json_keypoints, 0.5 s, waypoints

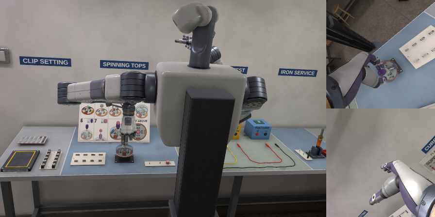R 570 -32 1430, 50 86 11, 86 -51 8, 96, tips 15 -12 123, 21 106 124, 4 106 125, -13 107 122, -28 104 102. L 422 244 917, 36 0 -93, 93 -1 36, 28, tips 15 -26 125, 24 -68 125, 6 -68 125, -10 -40 66, -22 -39 60. Base. Camera -884 260 1594, 92 -14 -35, -13 -99 8
{"right": {"points": [510.4, -135.0, 1416.6, 520.2, -2.4, 1425.6, 619.8, -61.2, 1435.1], "thumb": [14.9, -12.0, 123.1], "index": [21.1, 105.6, 124.2], "middle": [3.9, 106.3, 125.3], "ring": [-12.5, 106.7, 121.6], "little": [-28.1, 104.4, 102.2]}, "left": {"points": [378.9, 244.4, 1029.5, 444.1, 243.9, 925.9, 399.2, 244.5, 908.8], "thumb": [15.1, -25.5, 124.6], "index": [23.6, -68.4, 125.1], "middle": [6.3, -68.5, 124.9], "ring": [-9.5, -40.4, 65.8], "little": [-21.5, -39.2, 59.6]}, "base": [0.0, 0.0, 0.000]}

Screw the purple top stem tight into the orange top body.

{"right": {"points": [510.3, -135.1, 1416.5, 520.2, -2.5, 1425.6, 619.8, -61.3, 1435.0]}, "left": {"points": [378.8, 244.5, 1029.4, 439.0, 244.2, 923.9, 404.3, 244.6, 910.7], "thumb": [15.0, -31.5, 124.6], "index": [23.6, -63.5, 125.1], "middle": [6.3, -63.6, 124.9], "ring": [-9.5, -40.4, 65.9], "little": [-21.4, -39.2, 59.7]}, "base": [0.0, 0.2, 0.000]}
